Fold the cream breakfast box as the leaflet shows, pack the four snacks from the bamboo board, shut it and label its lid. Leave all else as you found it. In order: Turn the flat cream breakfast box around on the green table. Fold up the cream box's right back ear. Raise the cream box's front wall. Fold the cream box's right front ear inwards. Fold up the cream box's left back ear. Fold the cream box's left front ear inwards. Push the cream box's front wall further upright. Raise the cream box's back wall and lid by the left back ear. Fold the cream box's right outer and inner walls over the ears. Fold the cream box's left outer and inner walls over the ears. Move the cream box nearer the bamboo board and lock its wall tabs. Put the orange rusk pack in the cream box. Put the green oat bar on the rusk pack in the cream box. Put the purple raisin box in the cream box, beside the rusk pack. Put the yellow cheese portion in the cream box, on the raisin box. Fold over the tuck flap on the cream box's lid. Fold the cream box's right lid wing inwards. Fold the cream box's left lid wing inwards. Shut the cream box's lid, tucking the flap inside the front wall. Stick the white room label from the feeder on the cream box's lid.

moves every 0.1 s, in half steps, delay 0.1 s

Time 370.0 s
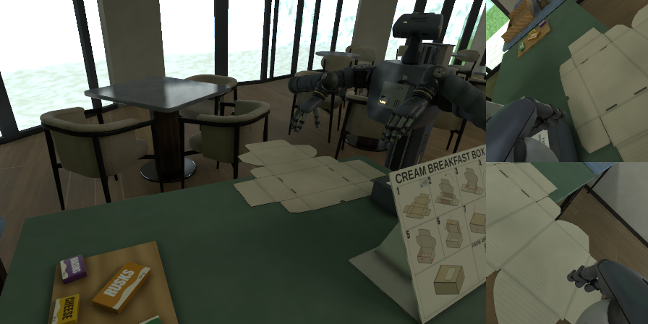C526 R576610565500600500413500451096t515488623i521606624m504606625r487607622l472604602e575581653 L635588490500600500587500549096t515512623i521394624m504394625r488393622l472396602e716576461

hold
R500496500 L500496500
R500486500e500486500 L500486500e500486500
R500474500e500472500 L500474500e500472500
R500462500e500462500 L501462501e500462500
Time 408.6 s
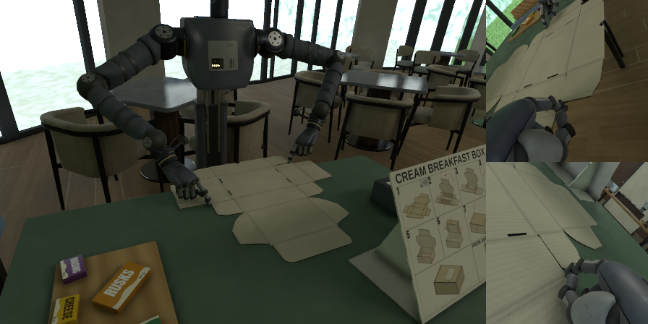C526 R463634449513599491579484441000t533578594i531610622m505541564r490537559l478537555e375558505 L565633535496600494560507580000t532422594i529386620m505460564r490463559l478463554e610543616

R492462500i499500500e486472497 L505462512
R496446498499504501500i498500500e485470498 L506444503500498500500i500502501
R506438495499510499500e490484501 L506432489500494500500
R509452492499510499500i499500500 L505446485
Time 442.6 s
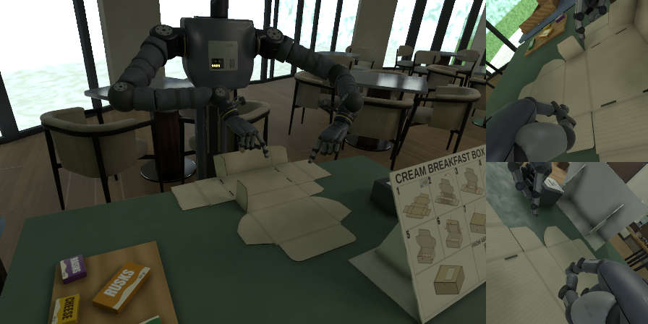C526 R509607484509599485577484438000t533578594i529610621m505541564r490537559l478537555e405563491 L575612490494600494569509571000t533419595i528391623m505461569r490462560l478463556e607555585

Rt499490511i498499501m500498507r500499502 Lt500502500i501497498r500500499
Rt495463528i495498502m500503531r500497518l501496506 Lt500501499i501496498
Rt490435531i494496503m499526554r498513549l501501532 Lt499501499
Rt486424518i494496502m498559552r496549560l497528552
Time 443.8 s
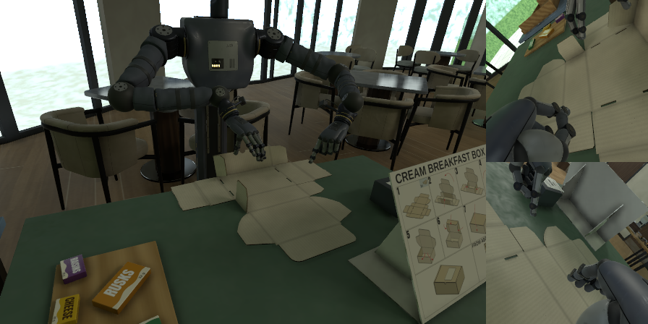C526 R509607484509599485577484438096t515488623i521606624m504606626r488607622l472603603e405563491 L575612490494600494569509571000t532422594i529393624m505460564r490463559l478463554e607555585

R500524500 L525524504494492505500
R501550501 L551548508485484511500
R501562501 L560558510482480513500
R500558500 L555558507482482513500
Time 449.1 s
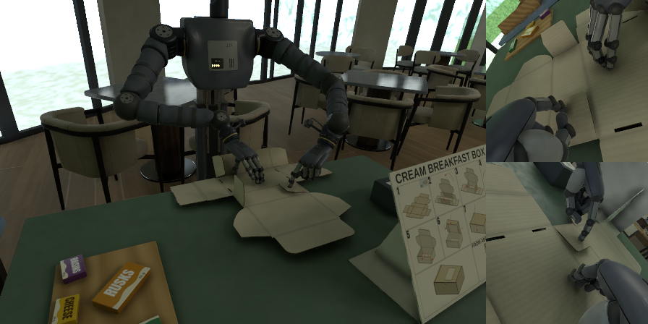C526 R509629484508599486577486438096t515487622i521606624m504605625r488607621l472603603e407572496 L557625469497600497576504565000t532422594i529389621m505460564r490463558l478463554e594562559

Rm500498501
hold
Rm500499501
Rt506505501
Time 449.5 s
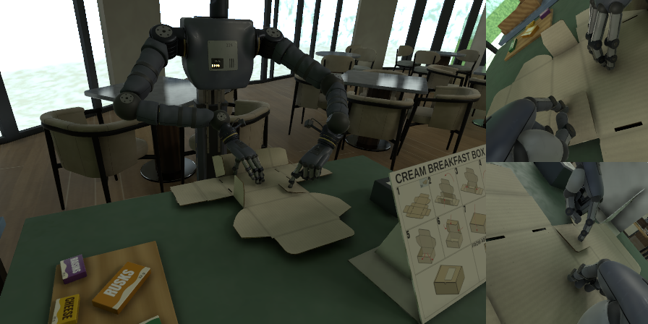C526 R509629484507599486578486438096t515487622i521606624m504605626r488607621l472603603e407572496 L557625469497600497576504565000t532422594i529390621m505460564r490463558l478463554e594562559

hold
Li499502501
Rm499500500
hold
Rt507505502
hold
R500512497 L501490501500496500500i500501500
R499498499t507506501m500501499 L499456514501490499500
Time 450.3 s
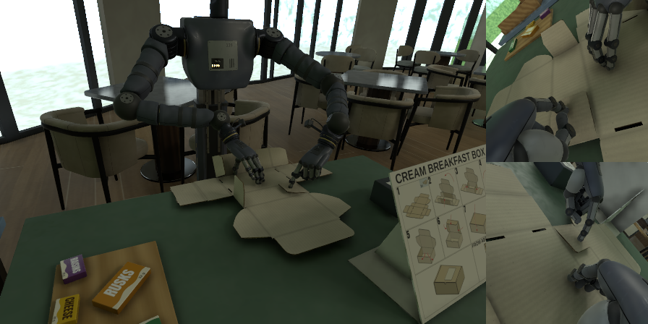C526 R509629484507599486578486439096t515486622i521606624m504605626r488607621l472603603e407572496 L557624470497600497575504566000t532422594i528391622m505460564r490463558l478463554e595562560

R499484499497498497500t507505501 L500430530501484499500
R500474497497492497500 L502424547500480500500i500499500
R502472496497486500500t499501501 L506434565499476501500
R503476494499480501500t495498500 L509448581496474504500
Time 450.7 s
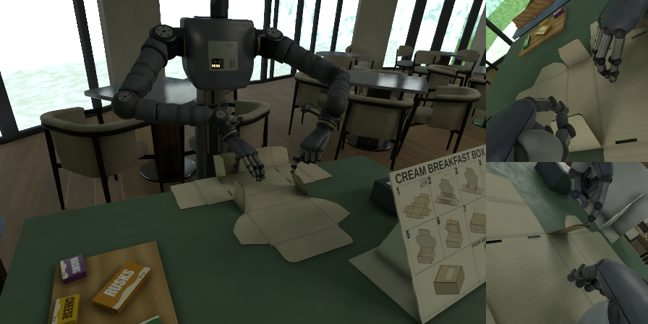C526 R509624483508599486581485443096t521491623i521606624m504606625r488607621l472603603e405569494 L558609479498600497565504576000t532422594i528390622m505460564r490463558l478463554e604554571

R505484493498472504500t494497500 L509464592494474505500
R506492492498468504500m500500501 L505476598493480507500e533462605
R508496490500464506500 L498486602493486507500
R505500490500464506500e508448473 L494498606491490508500
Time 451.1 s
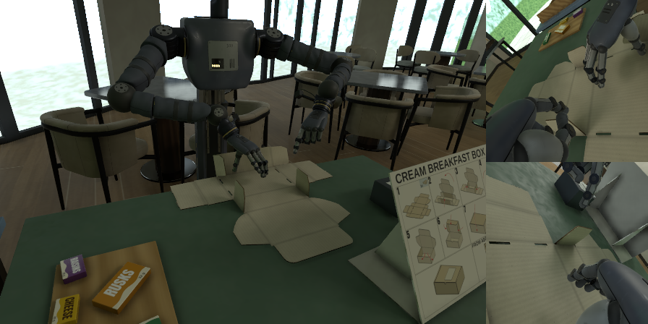C526 R510622482508599487592488464096t515487623i521606624m504606625r488607621l472603603e405561490 L559603499495599490552511585000t532422594i528390622m505460564r490463558l478463554e611546594

R505500490497464506500 L490508604491494508500
R506500492497464506500 L485516603490496507500
R506498492500464506500 L483520597490498507500
R506498492501470504500 L484520580491498508500
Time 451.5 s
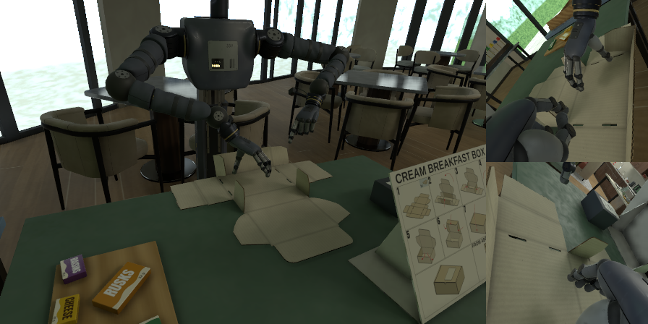C526 R511622480507599488599491490096t515488623i521606624m504606626r488607621l472603603e409550485 L556606521491598482548520585000t532422594i528390622m505460564r490463558l478463554e612537614

R505500493500476503500 L484522566493500507500
R503502494498478504500 L483522556493500504500
R502500496498482504500 L487518545494500503500
R503498497500486503500 L491512532496500501500
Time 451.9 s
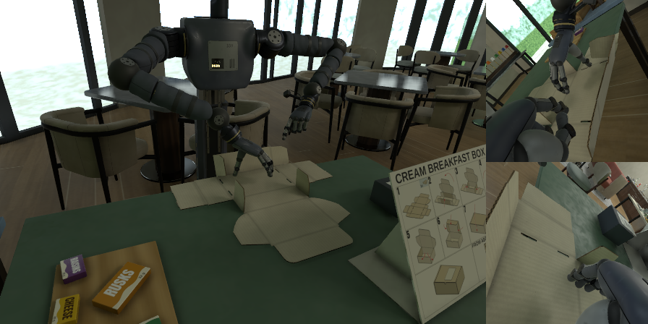C526 R512622479507599488600494506096t515488623i521606624m504606626r488607621l472603603e413542482 L553610533487596477547527584000t532422594i528390622m505460564r490463558l478463554e611531621

R502500496501490501500 L492510527497500503500
R500500497501490501500e514480495 L492510527497500503500
R501500499499488501500 L492512527496500501500
R503500497499488501500 L493510525496500501500
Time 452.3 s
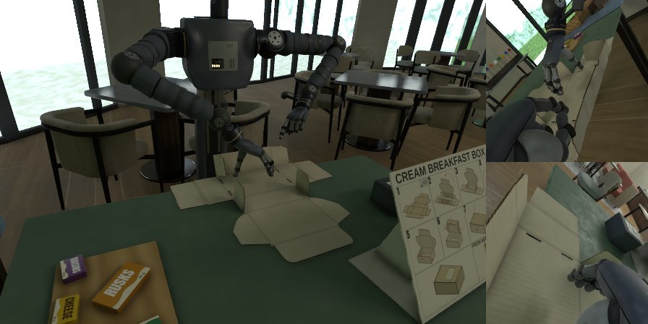C526 R513622478507599488599495515096t515488623i521606624m504606626r488607621l472603603e416538481 L551612539486596474546529584000t532422594i528390622m505460564r490463558l478463554e610528623

R503502494498482504500e514492498 L496506517497500503500
R503502492500472506500 L498502507
R506504492500468506500 L500502500
R505512493498470504500
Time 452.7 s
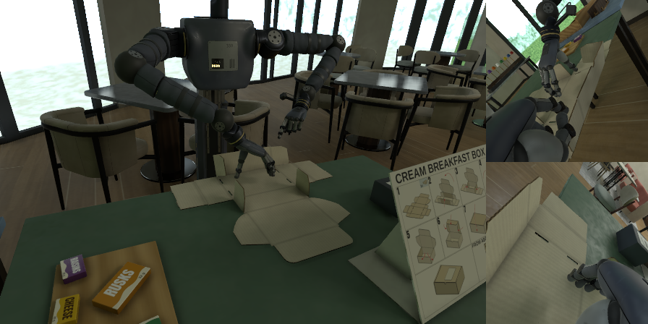C526 R514623477505599489595499532096t515488623i521606624m504606626r488607621l472603603e419540481 L551613541485595473546531583000t532422594i528390622m505460564r490463558l478463554e610528624

R503520494499478501500
R503528497499486501500
R501532499499492501500e517520504
R500534500
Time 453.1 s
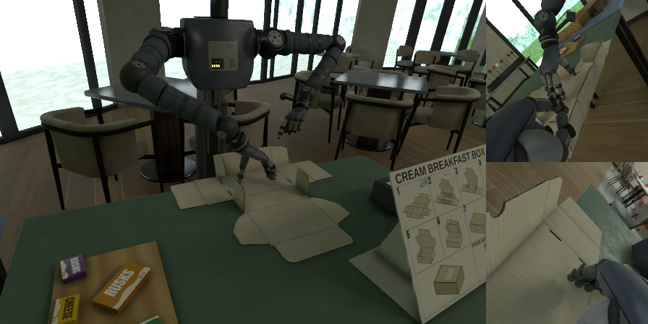C526 R514628476505599489590500543096t515488623i521606624m504606626r488607621l472603603e421546482 L551613541485595473546531583000t532422594i528390622m505460564r490463558l478463554e610528624

R499530499
R499530501m500501500
R496530501
hold
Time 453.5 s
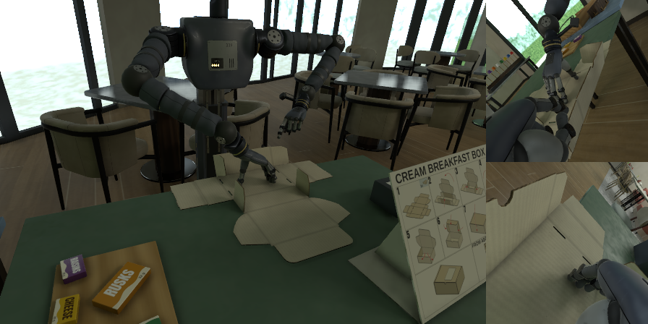C526 R515630476508599488590498543096t514487623i521606624m503605624r488607621l472603603e421549483 L550613541485595473546531583000t532422594i528390622m505460564r490463558l478463554e610528624

R497528500m501502501
Rt501502501m501503502
Rt501502501
Rm501504502 L500520503507498496500
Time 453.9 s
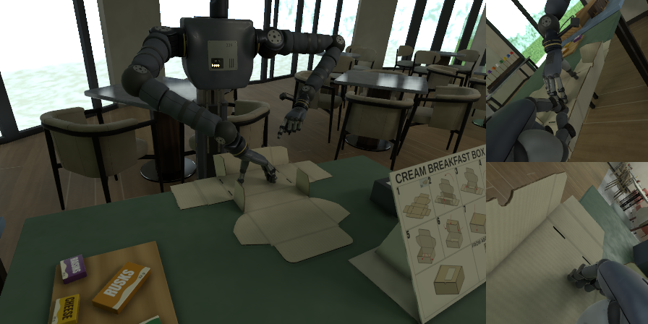C526 R515630476508599488590497543096t515487623i521605624m504605625r488607621l472603603e421549483 L550613541486595473546531583000t532422594i528390622m505460564r490463558l478463554e610528624

Rt501502501 L497544514515494492500
Rm500504501 L496556517519492491500
Rt501503501m500505501 L501550504520494490500
L508538490520494490500
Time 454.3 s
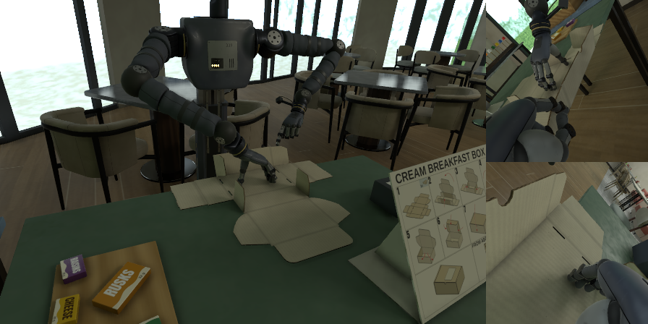C526 R515630476509599488590497543096t515487623i521605624m504605625r488607621l472603603e421549483 L550623544492598484544518588000t532422594i528390622m505460564r490463558l478463554e611535620

Rt502503501m500506501 L515516475517498492500
L523496463513502494500
Rm500506501 L529482455510506496500
Rt502504501 L529476452509508498500
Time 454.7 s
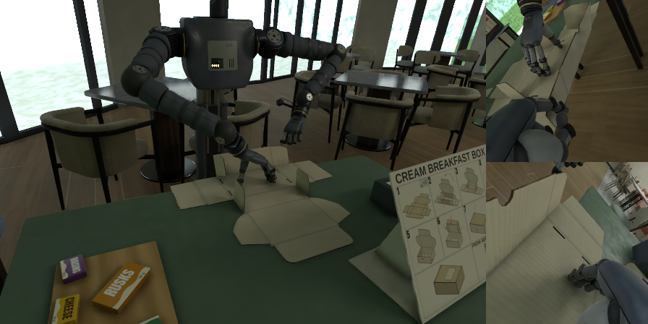C526 R515630476509599488590497544096t515487623i521606624m504605625r488607621l472603603e421549483 L554623539498600494545507589000t532422594i528390622m505460564r490463558l478463554e611537616

Rm500507501 L528476445506512497500
L524482437504516499500i500499499
L517488430503520500500e503522456
Rm500507500 L503496424500524500500e501530442
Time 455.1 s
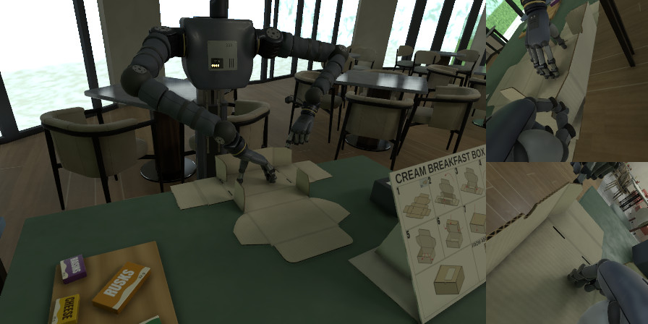C526 R514630476509599488590497544096t515487623i521606624m504605626r488607621l472603603e421549483 L559619526499600497555503584000t532422594i529392622m505460564r490463558l478463554e612539608

L485504424500526500500e497538432
L471508429500528500500
L456516443503526500500i501497499
Rt501504501m499508499 L445518455503524497500
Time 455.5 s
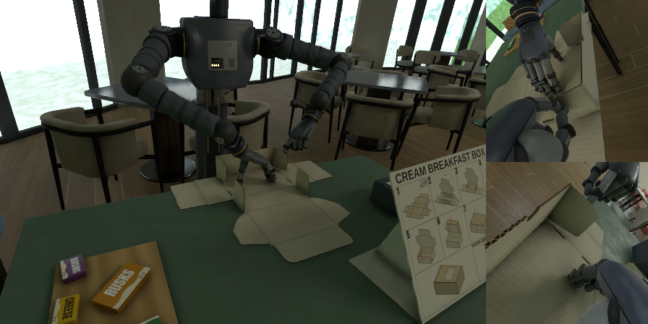C526 R514630476509599488590497544096t515487623i521606624m504606626r488607621l472603603e421549483 L552620512498600498570503571000t532422594i528391622m505460564r490463558l478463554e611548593

L442520475503522497500i501497499
Rt502505501 L444520492503520497500
L452518503501516499500
Rt502506501 L460518512500512500500
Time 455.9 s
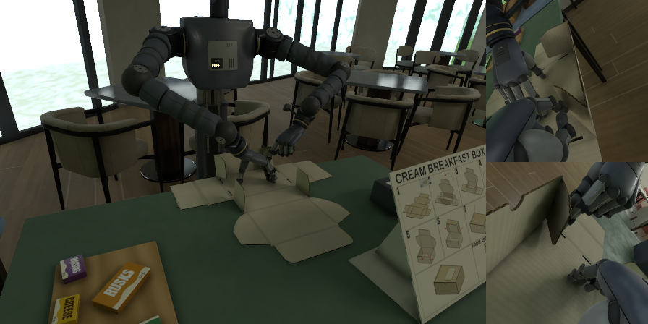C526 R514630476507599488590499543096t515487622i521606624m503611624r488607621l472603603e421548483 L540623510500600500580500560000t532422594i529389621m505460564r490463558l478463554e607554583

Rt502505501m501502501 L469518520500508500500
Rm501500501 L478516520500506500500
Rm501499501 L490510509
Rm501498501 L497506503
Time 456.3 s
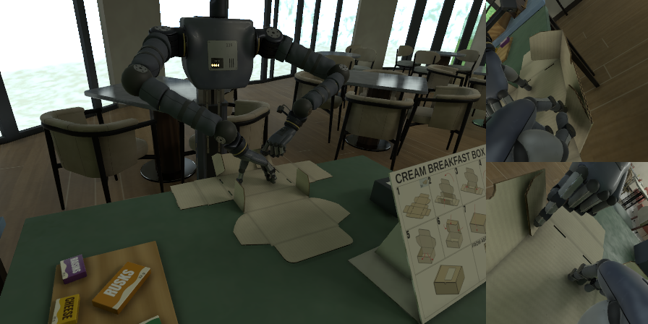C526 R514630476507599488590499544096t515487622i521606624m503611624r488607621l472603603e421548483 L535626514500600499582501557000t532422594i527389621m505460564r490463558l478463554e607556582

Rt501505501 Li503500500
Ri500499500m501497502
Rm501496502
Ri500498500m501495502 Li503500500
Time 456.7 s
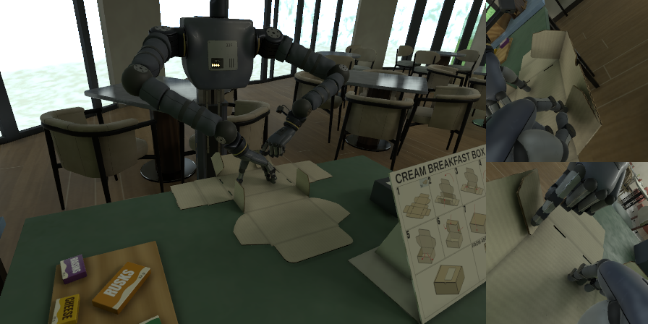C526 R515630476507599488590499543096t515487622i521606624m503611624r488607621l472603603e422548483 L535626514500600499582501557000t532422594i528389621m505460564r490463558l478463554e607556582

Ri500496501m501494502
Ri500494502 L503498497
Ri500494502m502493503 L505478493501496501500i503501500
Ri500492502 L506454489500492503500
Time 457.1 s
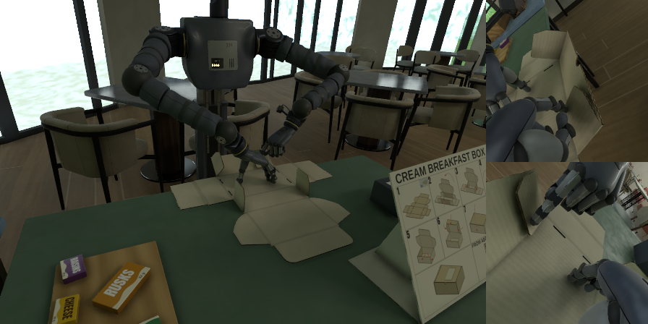C526 R515630476507599488590498543096t515486622i521605624m504610624r488607621l472603603e422548483 L535624513500600499582501558000t532422594i530390621m505460564r490463558l478463554e607555583

Ri500490503m502492503 L506438489497484503500e512472510
Ri500489503 L503434494496478504500
Rm501492502 L503432500497474506500i499500500
Ri500490502 L500436503495474507500i498500500
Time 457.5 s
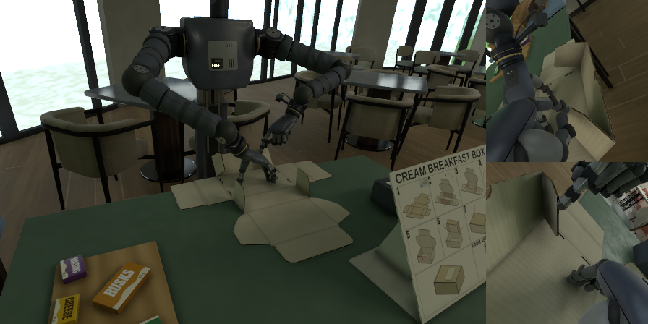C526 R515630476508599488590498543096t515487622i521602625m504608626r488607621l472603603e421549483 L535610513497600496572505569000t532422594i531390621m505460564r490463558l478463554e610550587

Ri500490502 L500462500497482506500
Rm502493502 L500490497
Rt501505501m502493501 L502502496
hold
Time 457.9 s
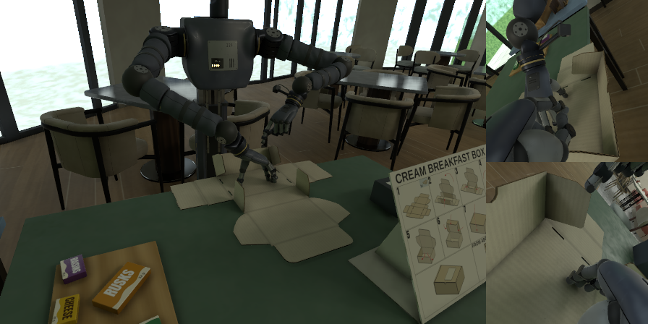C526 R515630476508599489590498543096t515487622i521601625m504607626r488607621l472603603e422549483 L535604513495600494566508574000t532422594i529391621m505460564r490463558l478463554e610548589

Rm502493501
hold
Rt501505501m502493501
L500502494501500499500
hold
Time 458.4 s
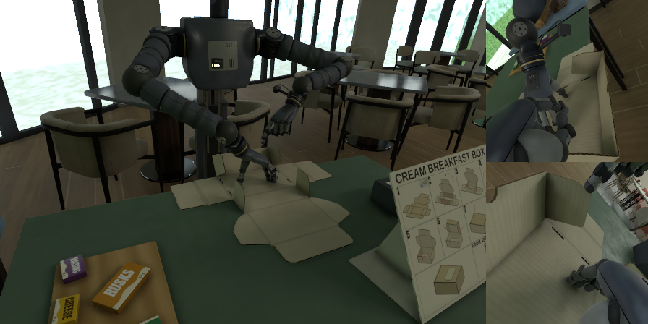C526 R515630476508599489590498543096t515487622i521601625m504606625r488607621l472603603e422549483 L535604513495600494566507574000t532422594i529391621m505460564r490463558l478463554e610548589

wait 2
Rm501496501
hold
Rm501497502
Rm501498502
hold
Rm501498501
Rm500499501
hold
Rm500500501
Ri501491502
hold
Rm500501501
hold
Rm500502501
L497508506496496504500
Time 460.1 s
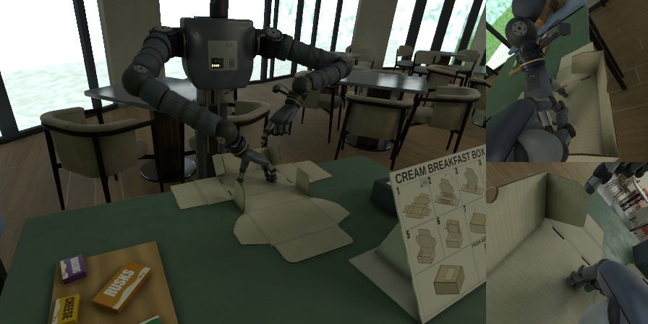C526 R515630476508599489590498543096t515488622i521600626m504605626r488607621l472603603e421549483 L535604513496600495566507574000t532422594i529391621m505460564r490463558l478463554e610548588

L486520523485488511500
Rm500503500 L477528540477482516500
L474528546474480519500
L474526543475480517500
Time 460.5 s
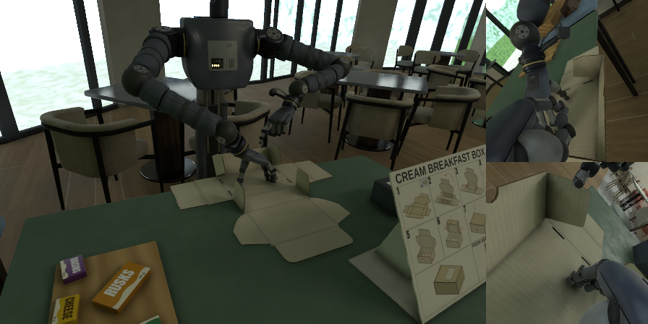C526 R515630476508599489590498543096t515488622i521600626m504605626r488607621l472603603e421548483 L531608519488598482558521579000t532422594i529390621m505460564r490463558l478463554e610552601

L476528539478480515500
Ri501491502m499504500 L477530534480482513500
L476538530481478512500
L478550526484474509500
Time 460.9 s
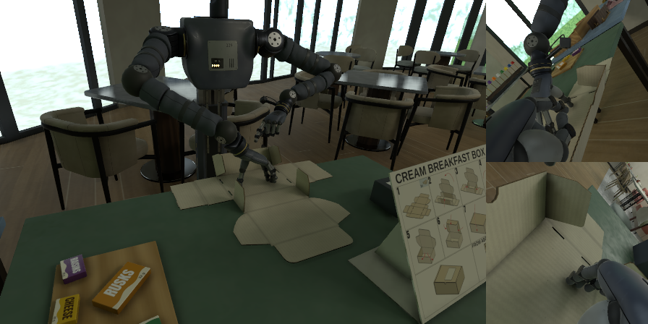C526 R515630476508599489590498543096t515488622i521600626m504605626r488607621l472603603e421548483 L525613527482592464543540581000t532422594i529390621m505460564r490463558l478463554e603563616

L482558516490470504500e438574559
L486556505496470501500
L492542491500474500500
Rt502503501 L501524483504478499500
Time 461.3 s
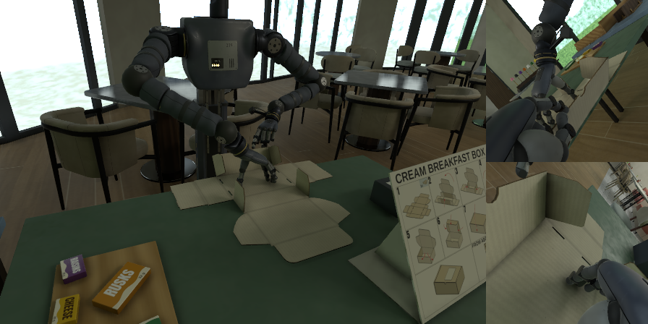C526 R515630476508599489590498543096t515489622i520601626m503608626r488607621l472603603e422548483 L521624530487588454524548585000t532422594i530388620m505460564r490463558l478463554e591577626

Rm501500500 L511514471512484495500i498502501
Rm501499500 L517504460516492494500i497506503
Ri503491502m500498500 L519498464517500495500i497510505
Rt503504501m500498500 L515492481516508496500i498514507
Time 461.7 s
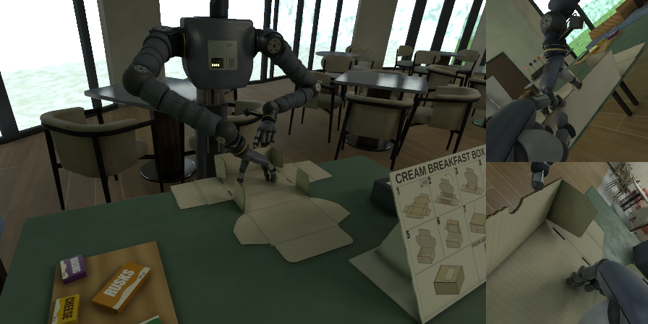C526 R515630476508599489590498543096t514488622i520600626m504608626r488607621l472603603e422549483 L523622525491589455517546587000t532422594i529379616m505460564r490463558l478463554e591579621

Rt503504501 L516482494510518496500i499515507
L519472497507526496500i498514506
L529458487507532496500i498510504
L537446475507534496500i500502501
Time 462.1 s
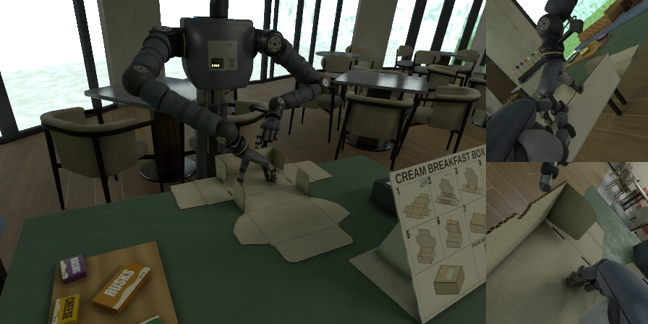C526 R515630476508599489590498543096t515488622i521600626m504607625r488607621l472603603e422549483 L525617524487591461530541586000t532422594i528394623m505460564r490463558l478463554e601567615

L541446465510530496500i501497499
L543454455513524494500i501495498
L545458451515520492500
L545462445517518492500
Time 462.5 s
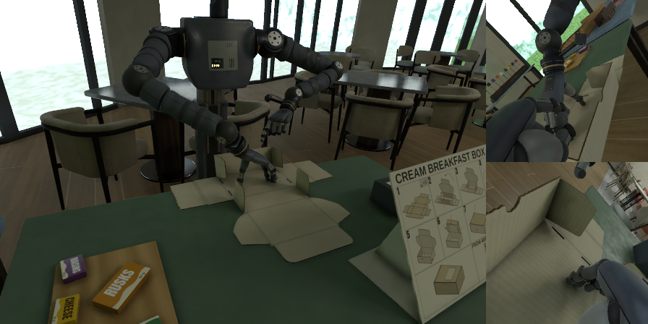C526 R515630476508599489590498543096t516488622i521600626m504607625r488607621l472603603e422548483 L534606517484594471549533581000t532422594i529391622m505460564r490463558l478463554e610550604

Rt502504501 L547464441517518492500
L539468448515516492500
L521480470
hold
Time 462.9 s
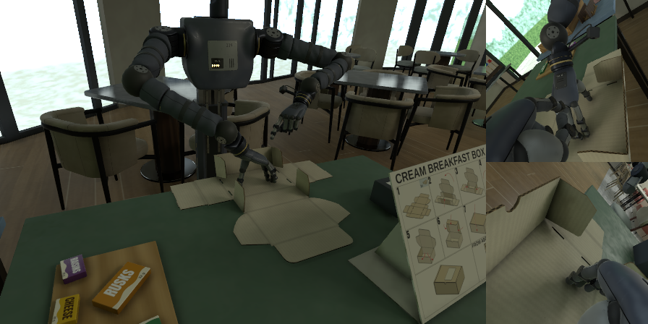C526 R515630476508599489590498543096t516488622i521600626m504607625r488607621l472603603e422548483 L543599507487598483560522577000t532422594i529390622m505460564r490463558l478463554e612543595

hold
hold
hold
Rt501504501
Lt500505507m500501503
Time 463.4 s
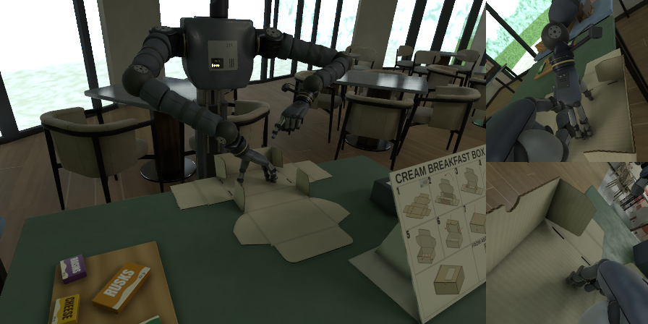C526 R515630476508599489590498543096t515488622i521600626m504607626r488607621l472603603e422548483 L543599507487598483560521577000t532422594i529390622m505460564r490463558l478463554e612543595

Lt498525523i498502502m500503519r500499501
Lt491552531i496504502m500478550r500500502l501499501
Lt485576523i495504503m501446556r500499505l501499503
Ri501491502 Lt487562509m501435539
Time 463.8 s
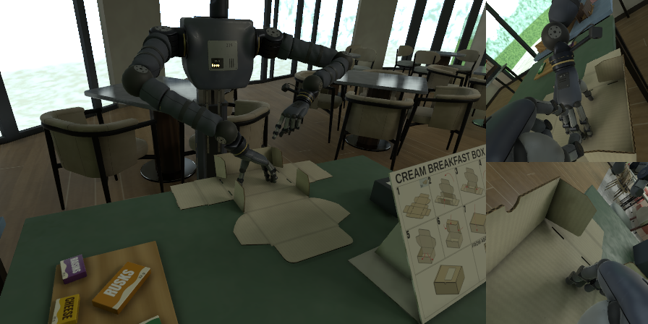C526 R515630476508599489590498543096t515488622i521600626m504607626r488607621l472603603e422548483 L543599507487598483560521577036t525469626i525394624m505443613r490462561l478462556e612543595

Lt490541497m501453512l500499504
Lt495519495m501478500
Lt497509497r500499501l501500501
Lt499504499r500499501l501500501
